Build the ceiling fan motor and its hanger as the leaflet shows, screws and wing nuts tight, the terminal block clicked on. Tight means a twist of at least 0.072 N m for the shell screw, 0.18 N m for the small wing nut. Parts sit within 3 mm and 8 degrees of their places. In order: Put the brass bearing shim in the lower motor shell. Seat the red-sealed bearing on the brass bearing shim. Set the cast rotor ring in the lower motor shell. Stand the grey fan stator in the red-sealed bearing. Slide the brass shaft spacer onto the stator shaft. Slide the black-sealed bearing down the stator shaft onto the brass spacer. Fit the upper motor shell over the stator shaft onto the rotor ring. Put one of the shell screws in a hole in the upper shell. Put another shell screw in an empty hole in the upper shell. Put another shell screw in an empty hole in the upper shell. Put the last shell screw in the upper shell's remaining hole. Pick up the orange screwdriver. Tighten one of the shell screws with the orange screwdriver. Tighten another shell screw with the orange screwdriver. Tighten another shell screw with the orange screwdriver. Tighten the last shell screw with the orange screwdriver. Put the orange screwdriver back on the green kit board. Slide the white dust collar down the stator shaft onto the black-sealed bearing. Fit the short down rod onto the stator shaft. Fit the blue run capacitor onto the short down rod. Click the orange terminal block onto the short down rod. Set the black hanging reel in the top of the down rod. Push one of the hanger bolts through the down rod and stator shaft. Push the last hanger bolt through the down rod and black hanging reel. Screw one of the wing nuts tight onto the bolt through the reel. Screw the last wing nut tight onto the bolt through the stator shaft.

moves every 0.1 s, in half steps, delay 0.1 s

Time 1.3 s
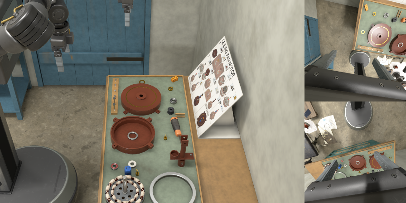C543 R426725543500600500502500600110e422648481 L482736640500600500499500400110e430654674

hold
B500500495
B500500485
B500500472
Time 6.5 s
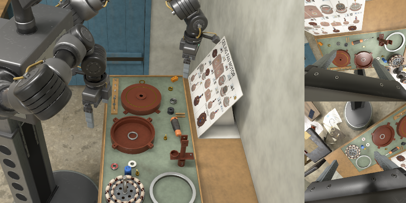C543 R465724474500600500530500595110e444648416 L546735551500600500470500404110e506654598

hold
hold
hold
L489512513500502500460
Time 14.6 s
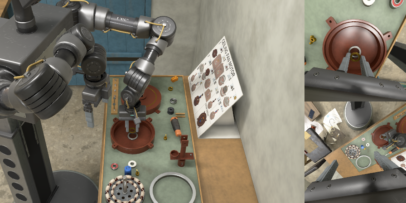C543 R465724474500600500530500595110e445648416 L490809534500600500400500497031e519713580

hold
hold
L500500500
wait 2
L500506500
L501510498
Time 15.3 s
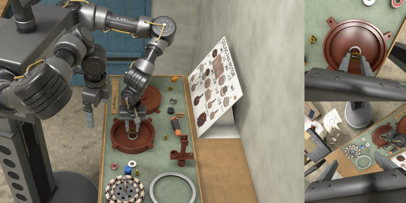C543 R465724474500600500530500595110e445648416 L491809534500600500400500497031e519714580

L503518499
L503524499
L501524498
L501518498
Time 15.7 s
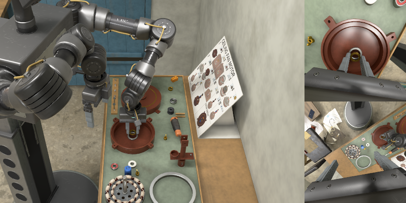C543 R465724474500600500530500595110e445648416 L491814534500600500400500497031e519717580

L500514500
L499510502
L499506502
L500502500
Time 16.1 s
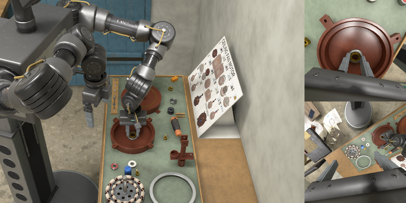C543 R465724474500600500530500595110e445648416 L491816534500600500400500497031e518719580

hold
hold
R500500500500500500460 L500500500500500500508
R500500500500500500460
R500500500500500500460
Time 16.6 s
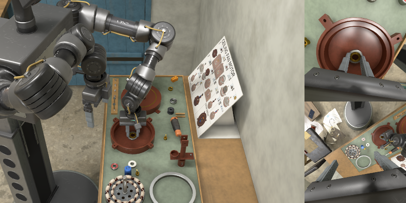C543 R465724474500600500530500595110e445648416 L491817534500600500400500497033e518719580

R500500500500500500460
R500500500500500500460
R500500500500500500468
hold
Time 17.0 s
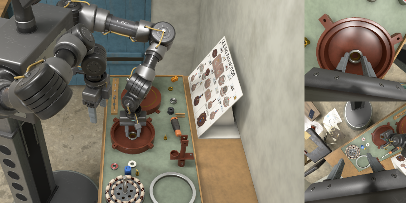C543 R465724474500600500530500595054e445648416 L491817534500600500400500497039e518719580

hold
R499508504500502500500e499500504 L500496500
R502524507500506500500e501498509 L500490500
R506552514500514500500e513498519 L499480502
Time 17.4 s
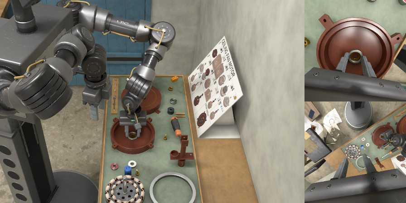C543 R465726475500600500531500595044e445648417 L491816534500600500400500497039e519719580

R509582524500522500500e536512531 L501466503
R514606530500528500500e564542537 L505450510
R516616535500530500500e580568538 L512436523
R516622535501532498500e581584541 L521430545
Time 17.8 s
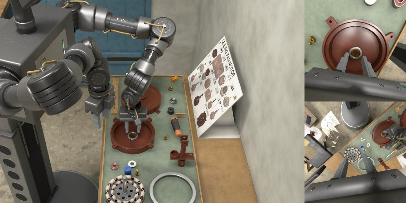C543 R468744480500600500546500589044e457656424 L492807535500600500400500497039e520710583

R516624537501532498500e576592544 L533432567
R514622536501532498500 L542442585
R514624536500532500500 L548454599e488454622
R513624531500532500500 L548468604e478466625
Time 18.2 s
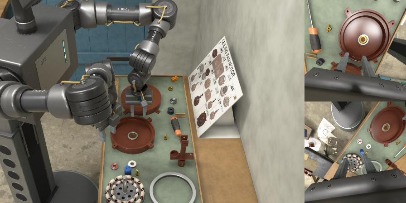C543 R471770487500600500566500575044e472677434 L499794550500600500400500497039e519699605

R511626525501534498500 L552474605e469474629
R507620517501530498500 L552478607e460484624
R505608512501524498500e515608513 L550478605e455484614
R502586507501518498500 L549478602e452486598
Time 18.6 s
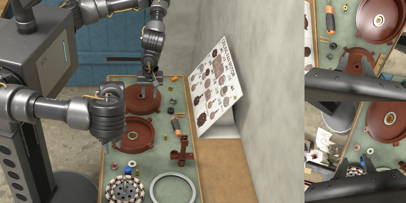C543 R473796492499600500581501559044e478700439 L510789573499600499400499497039e511695631

R499558502501510498500 L546478597e451488587
R500528500501504498500 L537482579
R500510500 L526486555
L515490530
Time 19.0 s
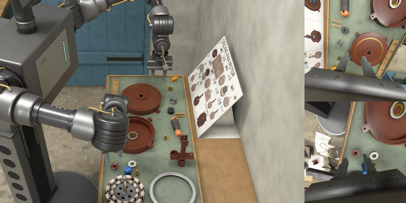C543 R473807492500600500585500553044e478708440 L519784591499600499400499497039e503693646

hold
hold
L498500499
hold
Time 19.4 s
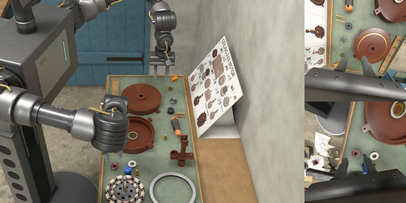C543 R473807492500600500585500553044e478708440 L521783594500600500400499497039e502693647

hold
L500500500
R500502500500506500500
R502506501500516500500
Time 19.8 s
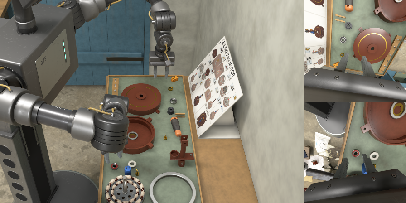C543 R473807492500600500585500553044e478708440 L521784594500600500400500497039e502693647

R502516501500528500500
R503530499500536500500
R501540498500530500500
R500544500500518500500
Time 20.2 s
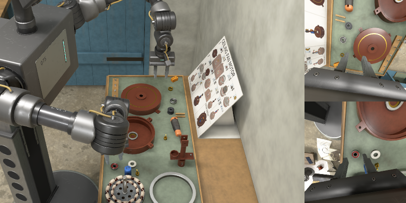C543 R474812492500600500594500534044e478714440 L521784594500600500400500497039e502693647

R500536500
R500520500
R500508500
R500502500
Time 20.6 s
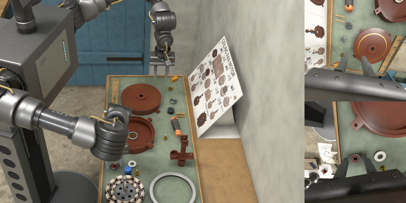C543 R474818492500600500596500529044e477718440 L521784594500600500400500497039e502693647

hold
hold
R500500500500500500497
hold
hold
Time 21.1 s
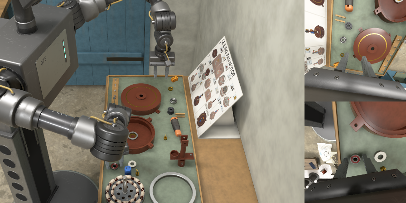C543 R474818492500600500596500530042e477718440 L521784594500600500400500497039e502693647

R500500500500500500497
hold
R500500500500500500497
hold
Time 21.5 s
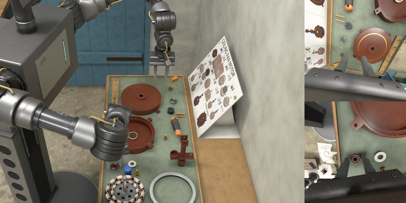C543 R474818492500600500596500530034e477718440 L521784594500600500400500497039e502693647

R498500499500500500497
hold
R500500500500500500497
hold
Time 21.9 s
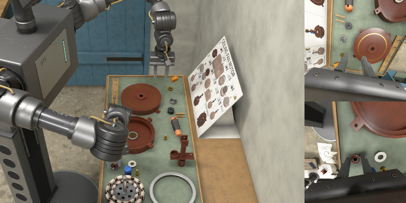C543 R474818492500600500596500530031e477718440 L521784594500600500400500497039e502693647

R500500500500500500497
R500496500
R500490500
R501478503
R502462507
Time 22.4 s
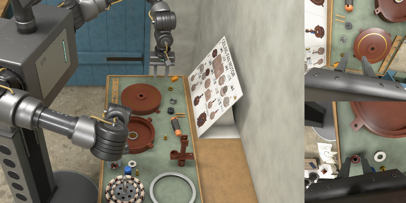C543 R474817492500600500596500530031e477716440 L521784594500600500400500497039e502693647

R508448526
R521436551
R531438579
R540448599
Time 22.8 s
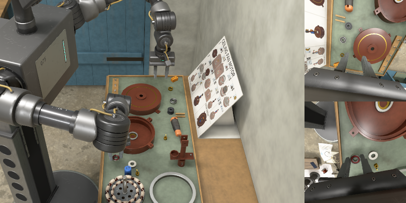C543 R477805500500600500596500530031e480707449 L521783594500600500400500497039e502693647

R544468611
R547488616
R542510604
R534532584
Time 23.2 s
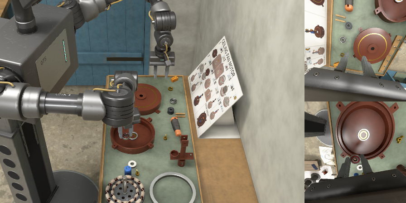C543 R487800523500600500596501530031e482706471 L521784594500600500400500497039e502693647

R522540555
R512534527
R504520506
R500510500
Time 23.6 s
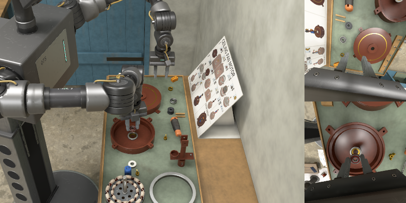C543 R491807534500600500596501530031e481711480 L521784594500600500400500497039e502693647

hold
hold
hold
hold
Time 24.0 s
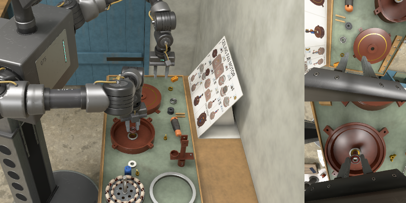C543 R491808534500600500596500530031e481711480 L521784594500600500400500497039e502693647

hold
hold
R500506500
R500512500
R500522500
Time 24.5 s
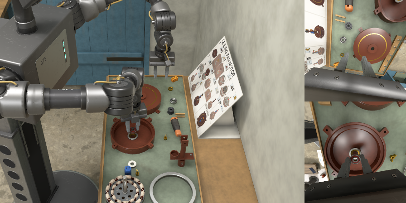C543 R491809534500600500596500530031e481712481 L521784594500600500400500497039e502693647

R500528500
R500528500
R499522502
R497518501e496526499
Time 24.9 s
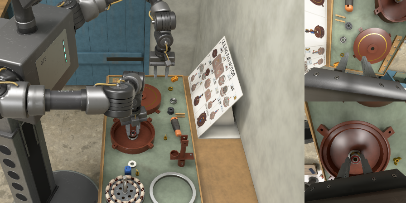C543 R491815534500600500596500530031e480716482 L521784594500600500400500497039e502693647

R500512500e497524497
R501508498e499514497
R501504498e500506500
hold
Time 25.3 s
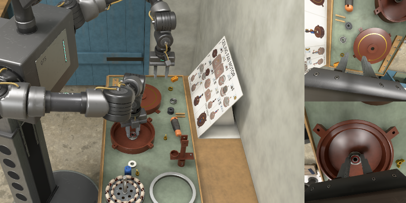C543 R491817534500600500596500530031e480720481 L521784594500600500400500497039e502693647

hold
hold
R500500500500500500509 L500500500500500500497
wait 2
L500500500500500500497
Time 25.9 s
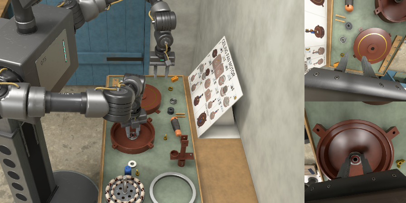C543 R491817534500600500596500530040e480720481 L521784594500600500400500497036e502693647

hold
L499500497500500500497
hold
L500498500
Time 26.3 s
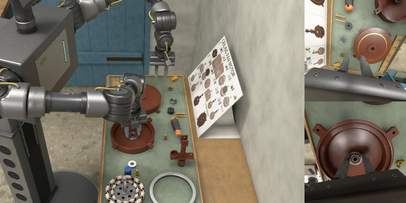C543 R491817534500600500596500530040e480720481 L521784594499600500400499497029e502693647

R500496500 L499500496500506500500
R500490500 L500500485500516500500
R501476498 L502502469500532500500
R502460494500504500500 L503504451500552500500
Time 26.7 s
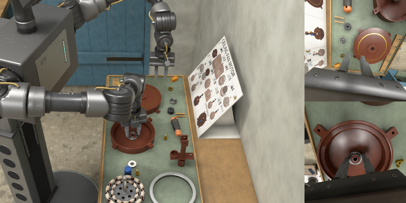C543 R491815534500600500596500530040e480718481 L521784592499600500400499505029e504693644

R507444483500512500500 L503504438500566500500e533490443
R517432466500524500500 L503502432498572499500
R529428444500534500500e509438446 L504500430498574499500
R540434422499544502500e507432433 L501500431500574500500
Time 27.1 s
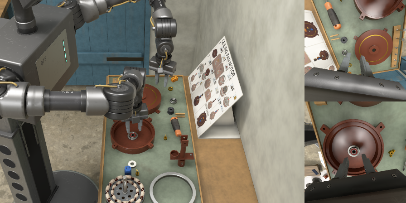C543 R494803529500600500598500517040e482708473 L522785579499600499414500551029e511691632

R547446408499548502500e502432423 L501500431500574500500
R552456397500550500500e496446415 L503500432500576500500
R556464392500550500500 L504498430498576499500
R557474388499550502500 L502500429498576499500
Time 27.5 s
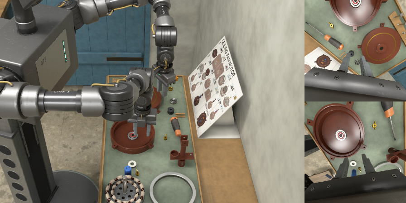C543 R504791509500600500598500482040e481697456 L522785564499600500454499589029e516690617

R557482388500548500500 L503500432500574500500
R560486387500550500500e486482439 L503500432500574500500
R557492388500550500500e486482447 L503500432498574499500
R559496389500550500500e488494458 L503500432498576499500
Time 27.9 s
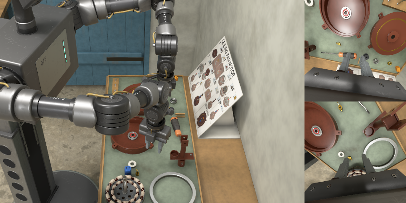C543 R516788485499600500585501448040e478694442 L523785549499600500508500600029e519689602

R556504390498548499500 L503502434500576500500
R557510388498548499500 L503500432500574500500
R556524392500550500500 L503502432498574499500e497488430
R553536400501550498500 L503502432498574499500
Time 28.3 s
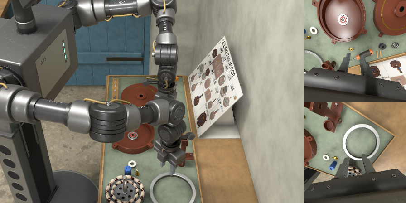C543 R528789461499600500561501421040e477698437 L523785535499600501559500581029e519687587

R547550414499544497500 L503502432498574499500
R534564435498538499500 L501504431500576500500
R521560461498526499500 L503506434500576500500
R512544483498514499500 L503506434498574499500
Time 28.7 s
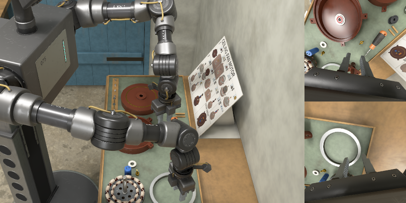C543 R537800444499600501534501406040e479711443 L524786520499600501593501537029e517686571

R505524497 L503506432498576499500
R499510502 L503508432498576499500
L501510431498576499500
L503512434501574498500
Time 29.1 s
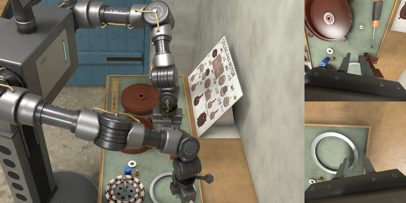C543 R538805443499600500530500405040e479714446 L525788506499600500598501482029e512687556

L503516434501574498500e472518432
L504520436498574499500e477538442
L503528440498576499500e477552446
L503536446500576500500e474556445
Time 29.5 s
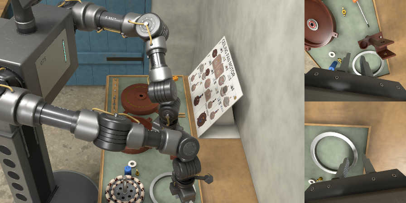C543 R538805443500600500530500405040e479714445 L525791492500600500575500434029e506694542

L501544456500570500500e472550449
L501550471500558500500
L500546481499542497500
L501536492499524497500
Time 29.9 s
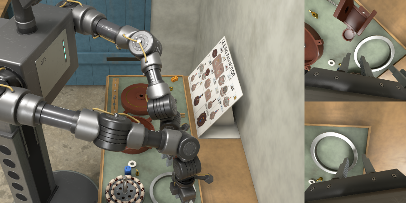C543 R538805443500600500530500405040e479714446 L525801483500600501536501407029e500703533

L502520501
L500508500500502500500
hold
L498500499
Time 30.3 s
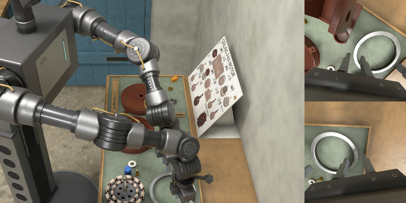C543 R538805443500600500530500405040e479714446 L525805483500600500529500404029e500705532

hold
hold
hold
hold
R502508501500502500497 L500506500
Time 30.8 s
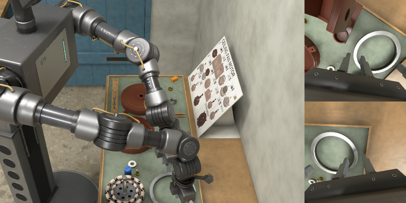C543 R538805443500600500530500405040e479714446 L525805483500600500529500404029e500705532

R502516501 L502516501
R504534499 L502532501
R505544497501500498497 L503544499
R502548501 L503546499
